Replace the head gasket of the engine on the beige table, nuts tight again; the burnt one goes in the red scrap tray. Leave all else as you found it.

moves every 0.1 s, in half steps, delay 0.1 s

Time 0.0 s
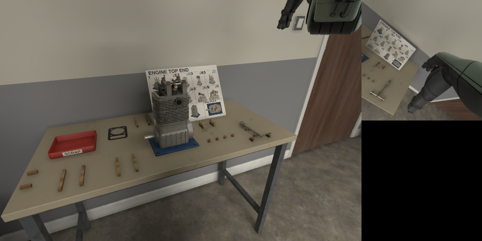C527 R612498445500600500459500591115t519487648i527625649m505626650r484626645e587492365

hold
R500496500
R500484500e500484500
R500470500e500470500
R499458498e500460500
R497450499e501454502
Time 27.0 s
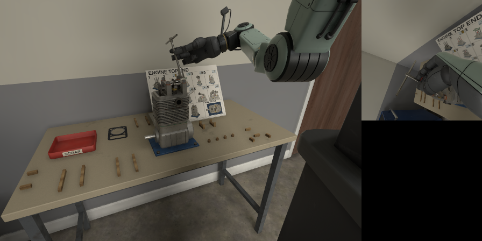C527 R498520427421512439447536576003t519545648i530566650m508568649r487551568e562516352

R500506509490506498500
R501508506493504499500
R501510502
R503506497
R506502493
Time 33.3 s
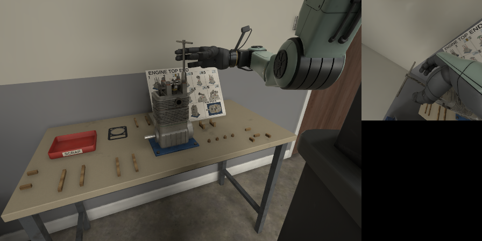C527 R507522423418500443443506582069t519512649i530600650m509601650r487549579e565518345

R541474524510516463500
R528468514510518458500
R510464502511518460500
R497464497511518460500
R493462494511518456500
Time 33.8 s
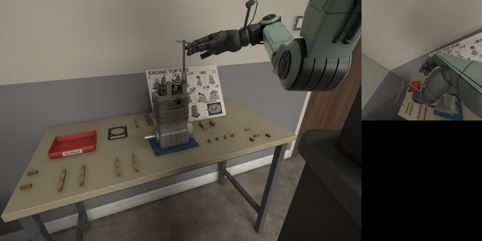C527 R515517428416532457459515590069t519512649i530600650m509601650r487549579e566518343

R496458495514520452500
R494456496513522451500
R490464491512520453500
R484472488513518455500
R481476486512518458500
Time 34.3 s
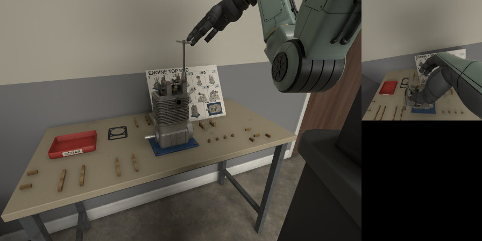C527 R514507427433571479486516598069t519512649i530600650m509601650r487549579e562518342

R478482484509516461500
R475490483508514464500
R475492483508514464500
R475496483510514463500
R475502483510514463500
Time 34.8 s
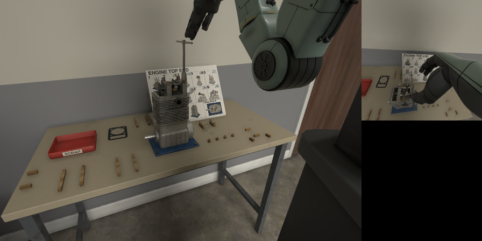C527 R510504423462592496507507600069t519512649i530600650m509601650r487549579e553517344

R475506483510516463500
R477512486508516464500
R483524492508514468500
R492532497506510473500
R499522498504506485500
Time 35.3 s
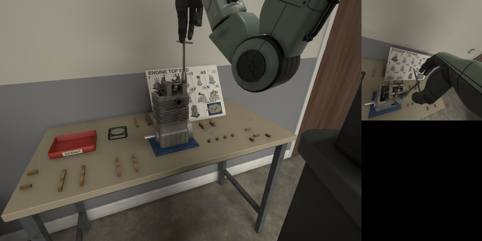C527 R505507420495600509522493597069t519512649i530600650m509601650r487549579e542517341

hold
hold
hold
R501500502500472500500
R502500504499444498500
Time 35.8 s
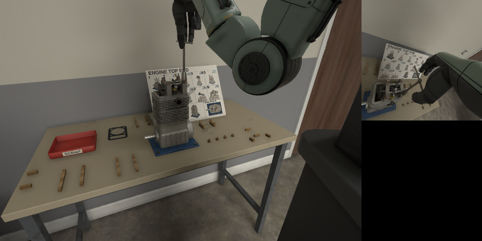C527 R505510420502599511524489596069t519512649i530600650m509601650r487549579e542517339

R505500502500438500500
R503500503501436502500
R502500504499434503500
R502498505501438502500
R514494516513460505500
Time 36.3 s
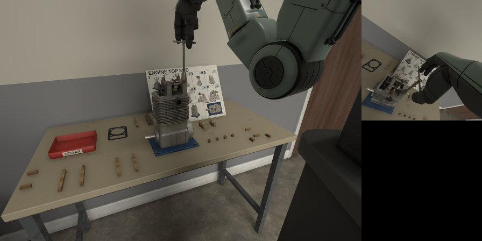C527 R505510420497599510467490594069t519512649i530600650m509601650r487549579e551519338

R525490526523482514500
R521488539527492517500
R506490554527496517500
R477496562516498511500
R449500557
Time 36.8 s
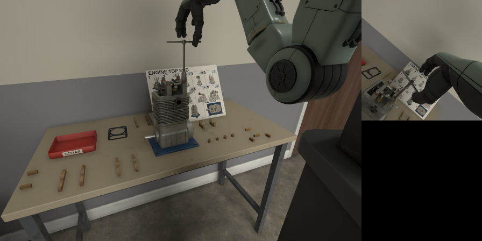C527 R508507430484595527451468581070t519512649i530600650m509601650r487549579e557520333

R426500530
R421500495
R437496456503500501500
R462496429
R499498422t501500501
